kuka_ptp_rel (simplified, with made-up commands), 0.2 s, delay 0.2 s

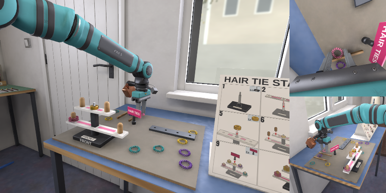R joints 18 22 89 0 69 -98, 815 -251 794, 0 0 -100, -98 17 0, 37. Camera 124 -531 1059, 91 35 -23, 36 -93 3

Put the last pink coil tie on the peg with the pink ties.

PTP_REL {A1 -0.69, A2 -3.30, A3 1.11, A4 -0.04, A5 2.42, A6 1.95}
GRIP(33.2)
